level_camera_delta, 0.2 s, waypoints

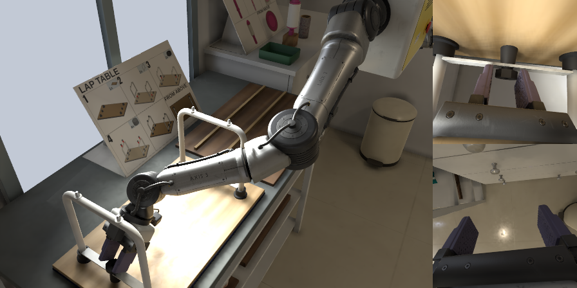R 570 735 1520, -38 91 19, 46 0 89, 94. L -215 689 499, -42 76 -50, 76 -1 -65, 36. Base. Camera 760, 0 60 80, 100 -1 0

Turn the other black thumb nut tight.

R499500500 L482499483500500500499 B500500500
